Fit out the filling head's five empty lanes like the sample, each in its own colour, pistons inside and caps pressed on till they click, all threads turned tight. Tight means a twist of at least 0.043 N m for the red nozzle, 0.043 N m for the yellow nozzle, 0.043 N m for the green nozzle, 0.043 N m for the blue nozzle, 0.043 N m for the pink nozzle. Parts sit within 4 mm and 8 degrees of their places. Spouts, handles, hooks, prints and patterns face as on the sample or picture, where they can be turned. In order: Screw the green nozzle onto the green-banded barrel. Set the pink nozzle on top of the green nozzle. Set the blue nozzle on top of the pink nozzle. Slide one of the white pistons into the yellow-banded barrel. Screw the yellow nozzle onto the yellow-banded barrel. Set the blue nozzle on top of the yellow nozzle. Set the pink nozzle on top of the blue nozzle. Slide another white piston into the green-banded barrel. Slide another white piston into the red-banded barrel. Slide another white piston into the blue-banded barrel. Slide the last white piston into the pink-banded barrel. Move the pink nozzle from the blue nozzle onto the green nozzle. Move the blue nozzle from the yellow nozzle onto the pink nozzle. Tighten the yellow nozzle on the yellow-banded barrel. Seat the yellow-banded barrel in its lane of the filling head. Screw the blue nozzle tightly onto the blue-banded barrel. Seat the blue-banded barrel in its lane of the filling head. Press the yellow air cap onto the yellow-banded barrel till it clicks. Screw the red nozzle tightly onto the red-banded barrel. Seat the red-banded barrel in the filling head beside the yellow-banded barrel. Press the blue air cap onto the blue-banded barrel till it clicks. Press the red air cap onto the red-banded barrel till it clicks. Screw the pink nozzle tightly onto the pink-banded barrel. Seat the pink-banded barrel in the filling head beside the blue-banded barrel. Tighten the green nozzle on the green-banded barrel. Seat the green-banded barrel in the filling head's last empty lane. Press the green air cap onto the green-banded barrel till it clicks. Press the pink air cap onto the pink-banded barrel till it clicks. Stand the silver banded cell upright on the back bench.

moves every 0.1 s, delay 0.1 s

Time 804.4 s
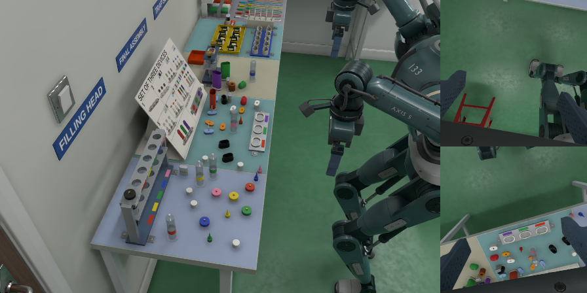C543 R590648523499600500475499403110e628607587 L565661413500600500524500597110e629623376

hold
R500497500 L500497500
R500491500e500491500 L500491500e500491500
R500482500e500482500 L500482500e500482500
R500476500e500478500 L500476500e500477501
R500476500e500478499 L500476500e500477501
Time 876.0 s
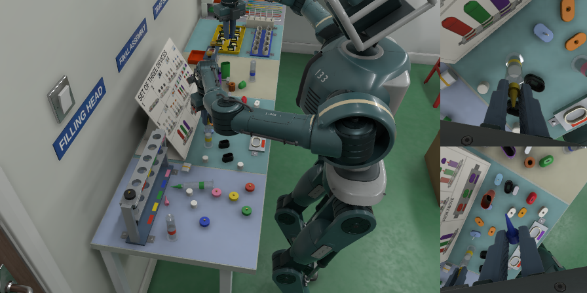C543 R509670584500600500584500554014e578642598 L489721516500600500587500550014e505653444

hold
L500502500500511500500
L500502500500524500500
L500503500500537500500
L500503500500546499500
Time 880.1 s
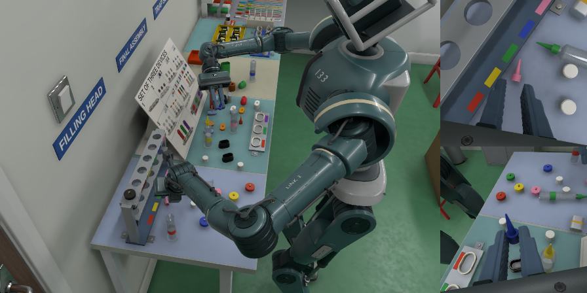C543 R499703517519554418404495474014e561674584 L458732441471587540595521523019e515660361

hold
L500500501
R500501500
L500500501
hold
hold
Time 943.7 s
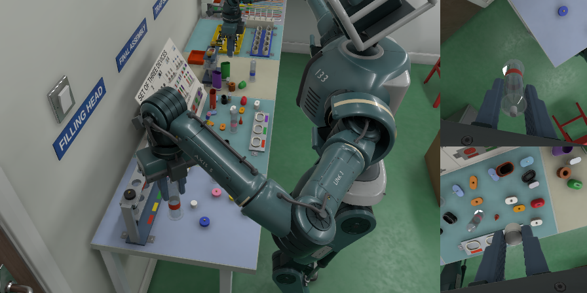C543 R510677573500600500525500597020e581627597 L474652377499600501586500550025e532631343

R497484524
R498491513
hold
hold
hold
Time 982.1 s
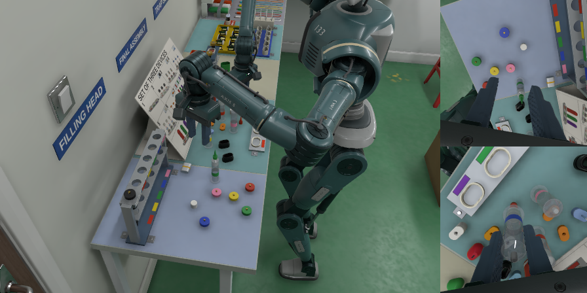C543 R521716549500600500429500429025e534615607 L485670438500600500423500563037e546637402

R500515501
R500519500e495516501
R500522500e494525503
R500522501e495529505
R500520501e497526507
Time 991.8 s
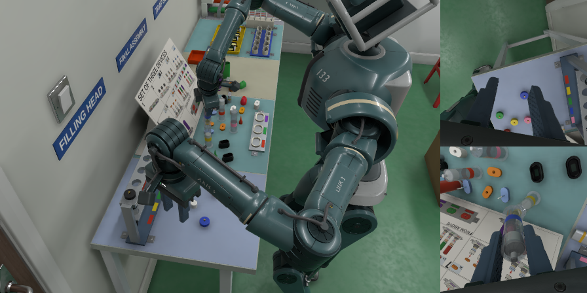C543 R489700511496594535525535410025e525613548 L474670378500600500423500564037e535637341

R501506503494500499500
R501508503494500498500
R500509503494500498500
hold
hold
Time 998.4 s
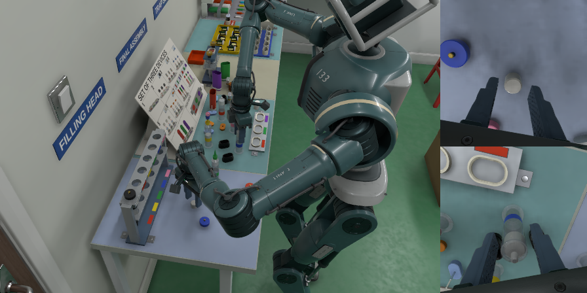C543 R517730508499600498527498404040e533634570 L478743443500600500429500571037e508667377

hold
hold
hold
hold
L499500500500500500492
hold
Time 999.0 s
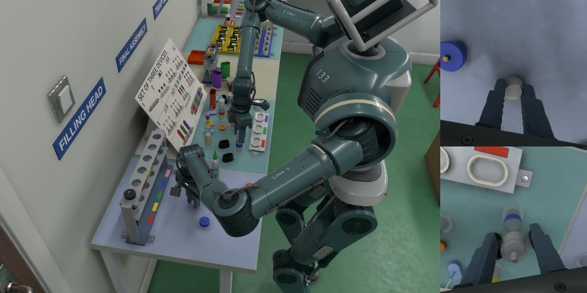C543 R517730508499600498527498404040e533634570 L478746443500600500429500571020e507667378

hold
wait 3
R500488500 L501487501501500499500
R500475500 L503472502504500499500
R499467502 L506460506512501498500
R499468507 L510454511520502497500
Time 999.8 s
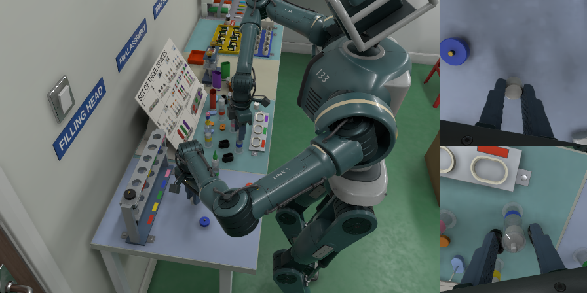C543 R517725508499600498527498404040e535631571 L479740444500600503429498571020e507665376

R496477523501500499500 L511449514525502496500
R494488539 L512448515526502495500
R493494547e534505531 L512448516526502496500e516491475
R493496548501500500500e535508528 L512446515527502496500e517491477
R494498540 L512445514528502496500
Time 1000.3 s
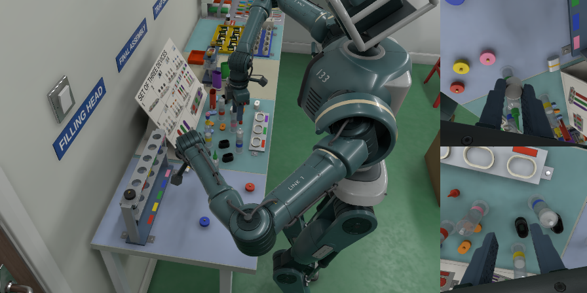C543 R514713526500600499527499404040e552627586 L485709452508586550430469565020e518658358

R495498529 L512446514528502496500
R497499515 L511446513527502496500
R499500505501501499500 L511445513527502496500
L511444513527502497500
L511445512527502497500
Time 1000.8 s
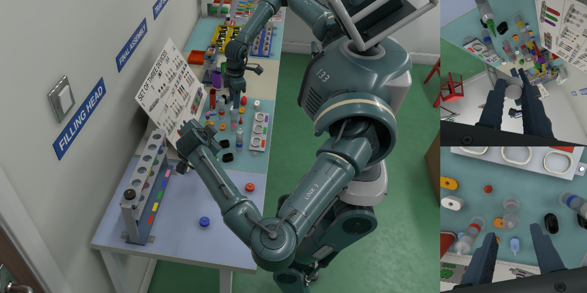C543 R513713537500600499526499403040e558628589 L490681459514554583429447547020e524659351

L509454509523501497500
L507467506517500498500
L504482504509500499500e502501499
hold
hold
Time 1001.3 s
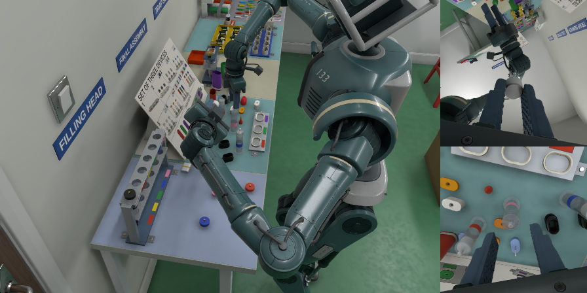C543 R513713536500600500526500403040e557628589 L494660463516521596427437527020e528662350

hold
hold
hold
R500511502500499501500e501510502 L500500500
R501522503e501518503
R501526503e498518501
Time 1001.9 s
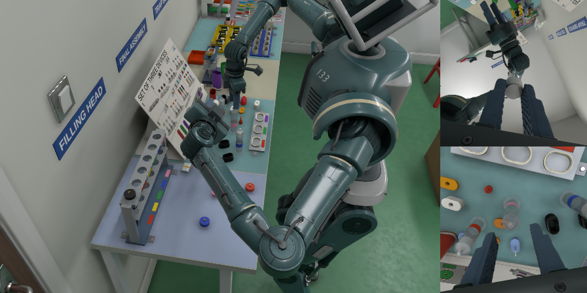C543 R513715537500600500527500404040e557630589 L494660463517521596427437527020e527662350

R500526501e494514498
R500525500e493511497
R501522500500500500475e494509497
R500512500
hold
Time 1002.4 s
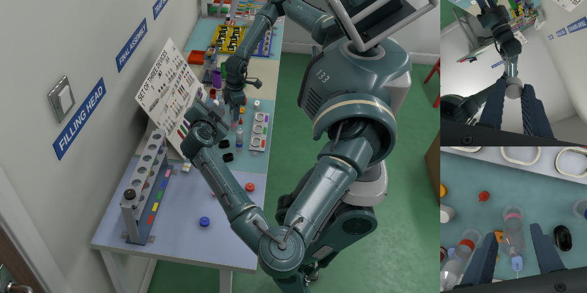C543 R513729537500600500527500404036e555637589 L494660463517521596427437527020e527662350

R500500500
hold
hold
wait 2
R500487499499502501500
R499475496496504501500
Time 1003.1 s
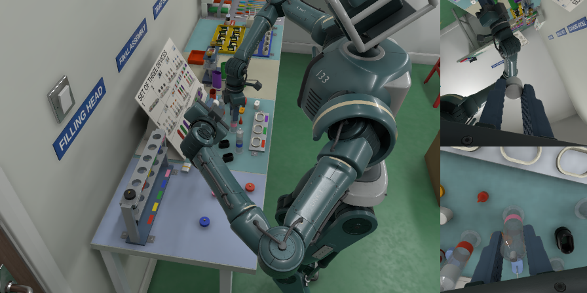C543 R513729537500600500527500404025e554638588 L494659463517521596427437527020e527662350

R496472488488511501500
R494474479479519500500
R492471472472525498500
R491468469467528496500e524504510
R491465468465528492500
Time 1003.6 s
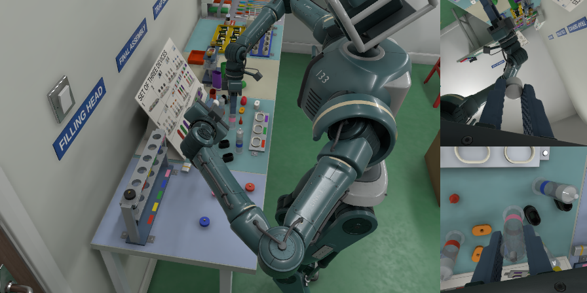C543 R511715529495596471500471404025e564637593 L494659463517521596427437527020e527662350

R491464468465527489500
R491464469464524485500
R491462470463521483500
R491461470463519480500
R491461471463515478500
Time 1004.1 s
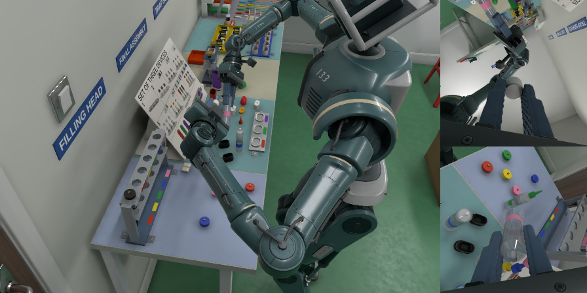C543 R505695512487560421449427454025e573642596 L494660463517521596427437527020e527661350

R491461472462511477500
R492461473462507476500
R493463476465504477500e487520493
R494468481470501480500
R496476486477499485500
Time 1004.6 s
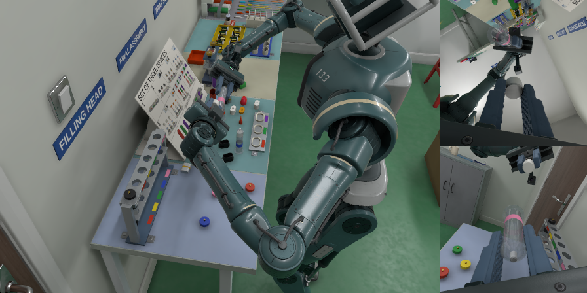C543 R501674497483502401416447513025e569653594 L494660463517521596427437527020e527662350

R497484491484498490500
R499491495492499495500 L500500500
R500497498
hold
hold
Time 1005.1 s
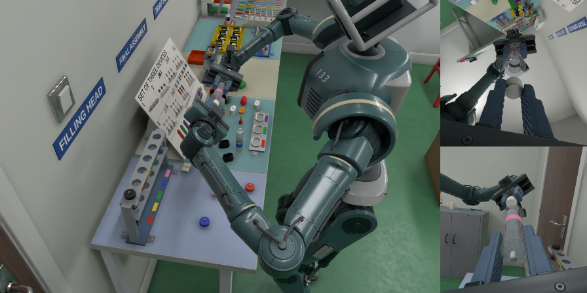C543 R499666493483480404409466523025e565658592 L494659463517521596427437527020e527662350

hold
hold
R501500500
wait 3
L501504510501500500500
L501508520502499500500
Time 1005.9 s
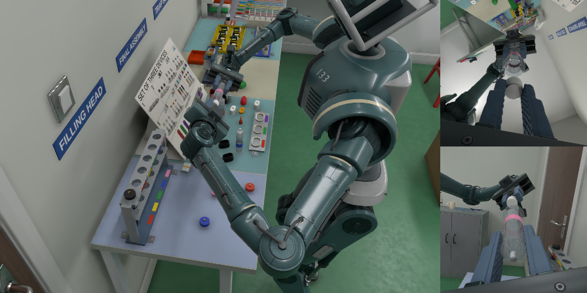C543 R499666493483480404409466523025e565658592 L494660463517521596427437527020e527662350

R500501500 L501509521
L501507516500499500500
L501504512500499500500
L501502510
L501502509
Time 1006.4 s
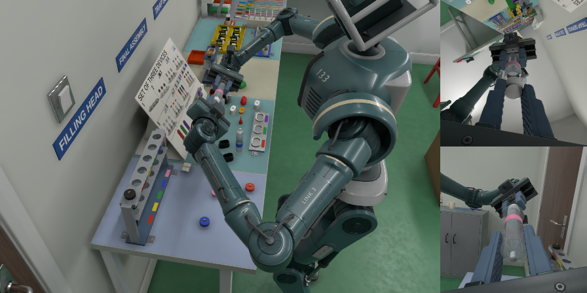C543 R499666493483480404409466523025e565658592 L495663472515520597427436524020e523665355

L501501508
L501500505
L501500503
hold
hold
L501500503
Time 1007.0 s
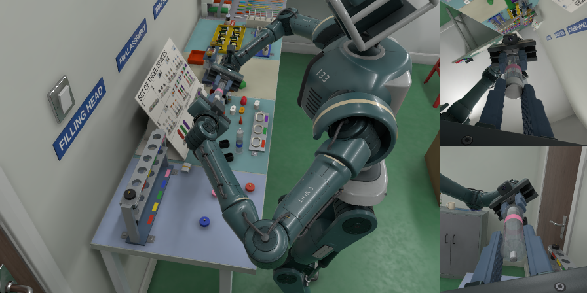C543 R499666493483480404409466524025e565658592 L495664475515520597427436524020e522666357

L501500505500500500517
L501500504
hold
hold
L500501498
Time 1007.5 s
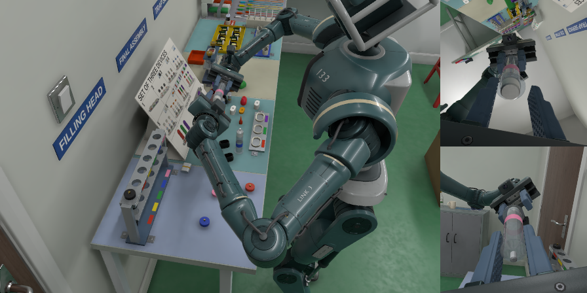C543 R499666493483480403409466523025e565658592 L495664476515520597427436524037e521666357

L498498485
R500501501501500500500 L495495470499500499500
R503507506507500500500 L493497459491498495500
R506515514516500500500 L491502453483496491500
R510522523525500501500 L489505450477494489500
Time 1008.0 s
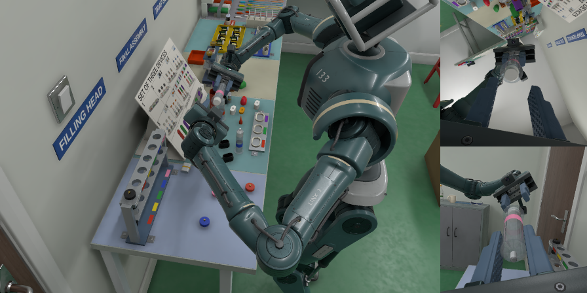C543 R500668494483488402409464520025e566657592 L493663462514528595423443528037e526662351

R512528530531499501500 L488507448474493487500
R513531533533498501500 L488507447473491487500e509473489
R513532535534498501500e518474506 L488507446473489488500e505484495
R514532536534497501500e515477504 L487506445474487490500e507484494
R514531537534496500500 L487507445474486491500
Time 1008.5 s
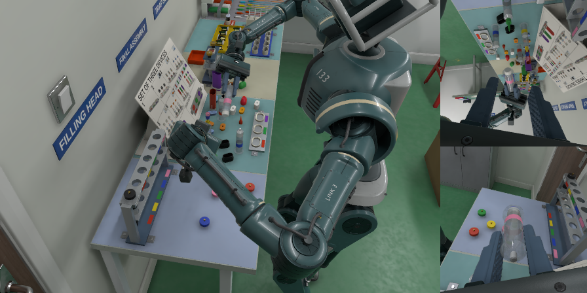C543 R507684512485544412409458495025e577642597 L486666433511567574408478534037e533649343

R514531538535496499500 L487505444473485492500
R513530539535495499500 L487505445474484493500
R513529540534494499500 L487504444474483495500
R514528540534494498500 L487504444474483497500
R514526539533493497500e487491496 L487504444475482498500
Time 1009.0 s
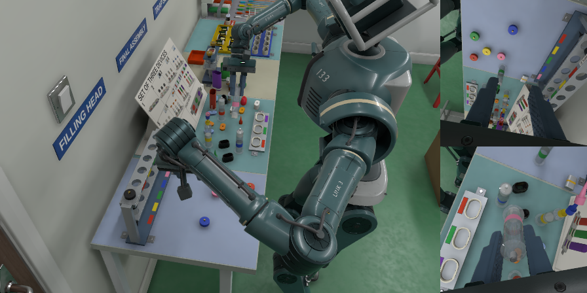C543 R515700533492589455410474464025e581636598 L479669402505593536400502509037e535642341

R513524537532493496500 L488503446476482499500
R510518530525495497500 L490501455480486501500
R507512521518496498500 L492501468485490502500
R504506511509498498500 L495501484491494501500
R502502503503499499500 L498501495
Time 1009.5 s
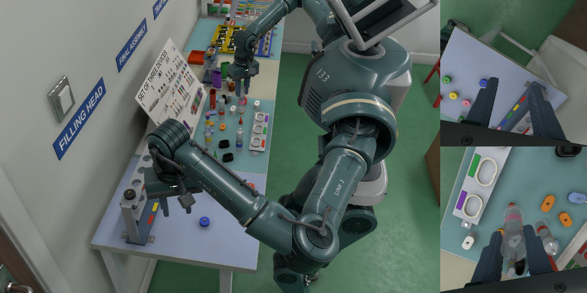C543 R521710549499600499414499450025e575633596 L474670378500600502402500481037e535640341

hold
hold
R499509500
R499518500499500500500
R500518500
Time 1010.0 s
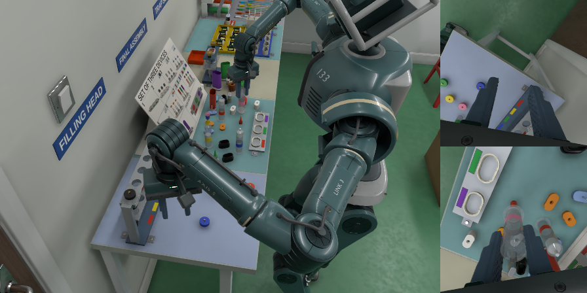C543 R521714549500600500414500449025e573634596 L474670378500600500402500481037e535640341

R500515500e498510500
R500514500e498510500
R500515501e498509500
R500519500
R500522500
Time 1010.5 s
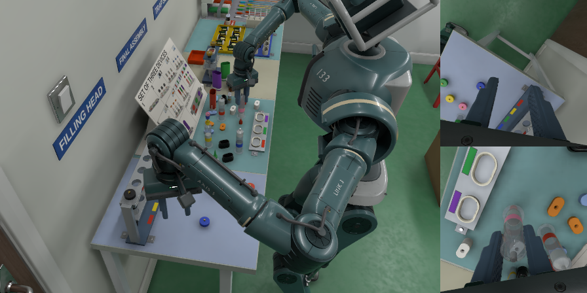C543 R520721549500600500414500449025e572637596 L474670378500600500402500481037e535640341

R500523500
R500521501
R501513501
hold
R500503500
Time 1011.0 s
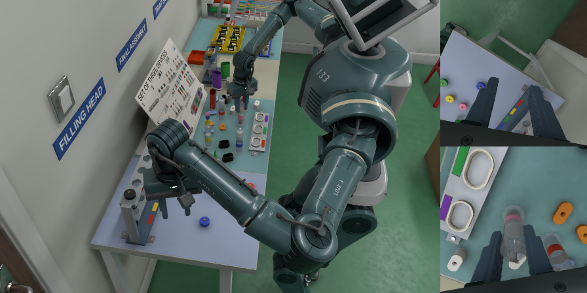C543 R520729549500600500414500449025e569640595 L474670378500600500402500481037e535641341

hold
R500501500
R500490500
R500476500
R499466498501499500500
R498463493503496500500
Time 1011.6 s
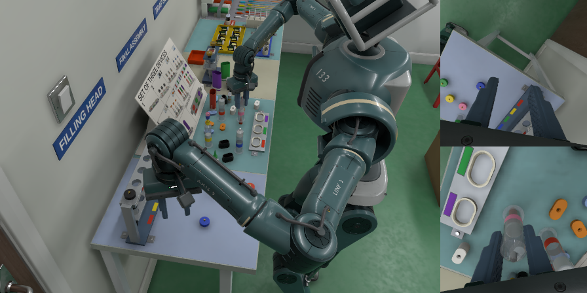C543 R521723549500600500414500449025e571639596 L474670378500600500402500481037e535641341

R493465481508488500500e477483491
R489469469513481500500e454477480 L500500500e501497499
R487470464516478499500
R488471463515478498500
R488471463515479496500
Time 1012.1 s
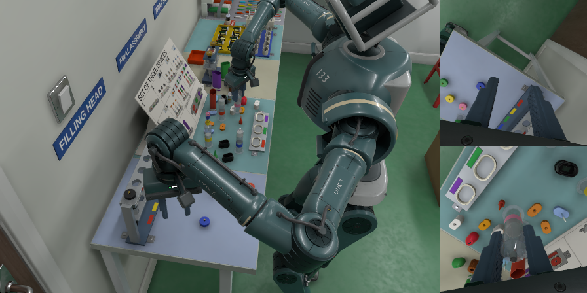C543 R515703533497597523436516425025e550626584 L474670378500600500402500481037e535640341

R487471464516479495500
R487470464516479494500
R488470463516480493500
R488469463516480492500e473475440
R488470463516480490500e482468435
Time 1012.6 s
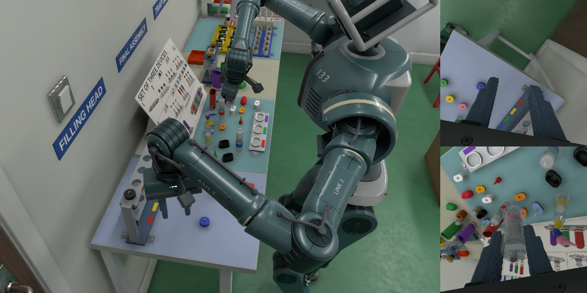C543 R509688515495588548468544416025e531617561 L474670378500600500402500481037e535640341

R488469463516481489500e492463429
R488471464516483489500e501466430
R490475470513486491500e506475441
R493482479509490493500e507485459
R496491490505495496500e504493478
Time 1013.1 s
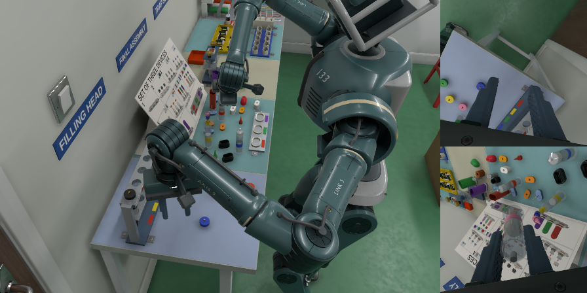C543 R503672497493573568504569427025e527600525 L474670377500600500402500481037e535640341

R498497497
hold
R500500500
R499502499
R494511497502499500500
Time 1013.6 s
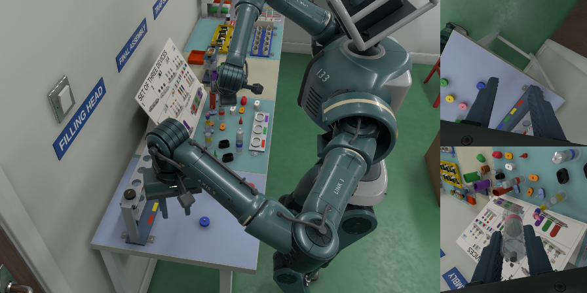C543 R502671495493571570507570429025e528598520 L474670378500600500402500481037e535640341

R487522494504499500500
R482531491506498501500
R480535491507498501500
R484531498505498501500
R489525507
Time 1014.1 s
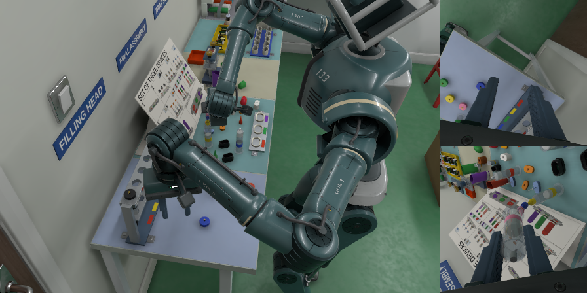C543 R494685492491564576509577437025e523609510 L474670377500600500402500481037e535640341

R493519513
R496515515
R498512515501500500500
R498511513
R499509510499500500500e496507513
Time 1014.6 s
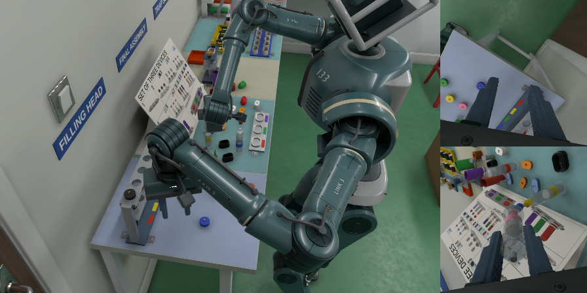C543 R491694499490563577509578438025e520615511 L474670378500600500402500481037e535640341

R499507508496500500500e496507518
R499503508492500499500
R499501507488500498500
R499502504490500498500
hold
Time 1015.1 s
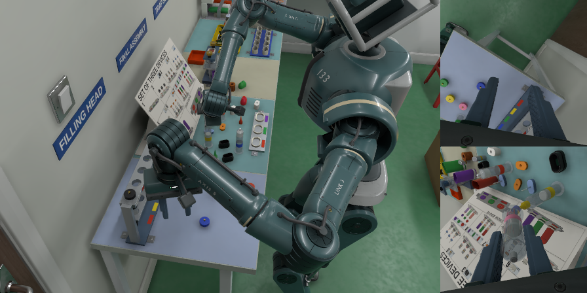C543 R490695503490571570509571430025e520615521 L474670377500600500402500481037e535640341

hold
R500505503491500498500
R500505507485501497500
R499506509484501497500
R499506508486500497500
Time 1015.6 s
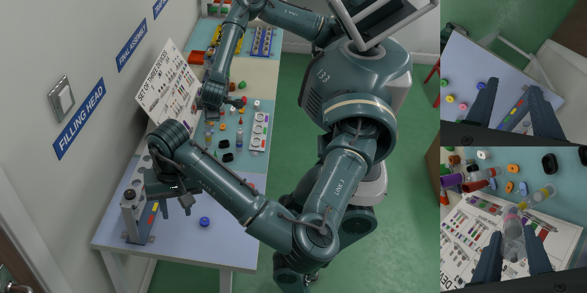C543 R490696505492581559510559420025e521614532 L474670378500600500402500481037e535640341

R499506507489500498500
R499507507492500498500
R500508506493500498500
R500509505494500499500
R500508505494500499500
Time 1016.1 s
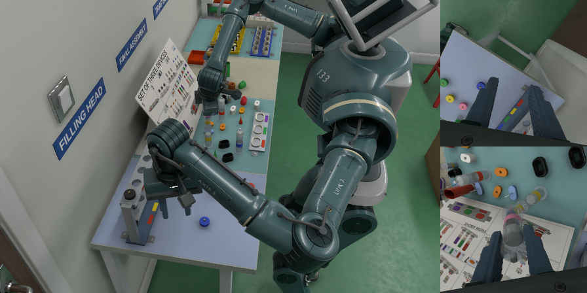C543 R489697508494588548511548413025e523614540 L474670378500600500402500481037e535640341

R500507505493500499500
R500507504492500498500
R500506504492500498500
R500506504492500499500
R500506504493500499500
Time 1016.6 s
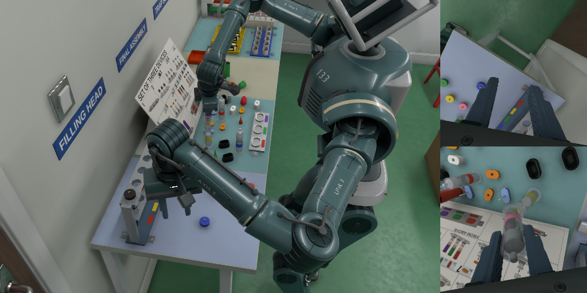C543 R489699511496593537512537408025e525616548 L474670378500600500402500481037e535640341

R500506504494500499500
R500505503494500499500
R500505503495500499500
R500506502496500498500
R500507501
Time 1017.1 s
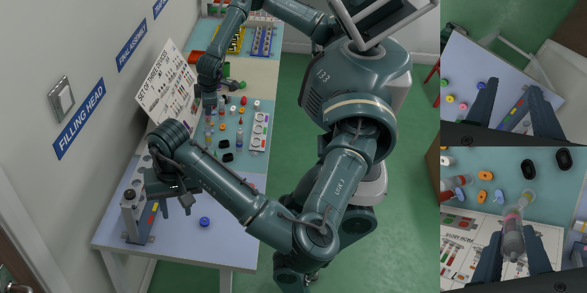C543 R489700512496596528512528405025e527617555 L474670378500600500402500481037e535640341

hold
R501507501
hold
R501506501499500500500
R501499499500500501500
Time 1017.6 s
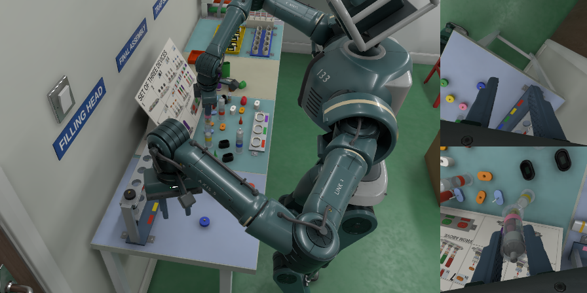C543 R489700512497596527512528405025e527617555 L474670377500600500402500481037e535640341

R501492496502499501500
R500487492506499502500
R501485488510500502500
R502488486512500501500
R501490486513500502500
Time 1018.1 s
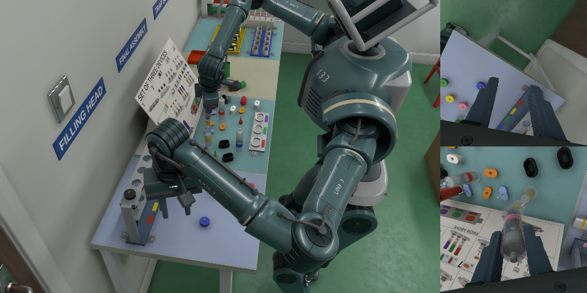C543 R489695508494592538512538408025e526614550 L474670378500600500402500481037e535640341

R501491486514500502500
R502491484513500502500e494494461
R503489482511500502500
R503486481509500501500
R503478479507500501500
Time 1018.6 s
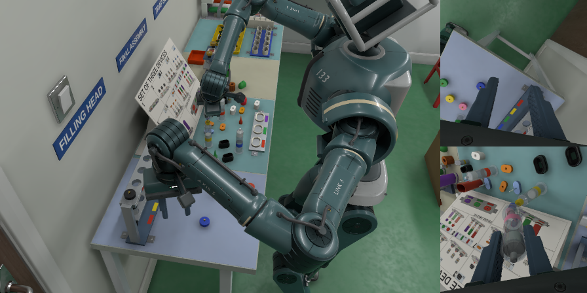C543 R490689499491581558511559420025e522610530 L474670378500600500402500481037e535640341

R504472482504500500500
R509473503498499499500
R514477528492499498500
R518481541488499497500
R519488542488498496500e524488563
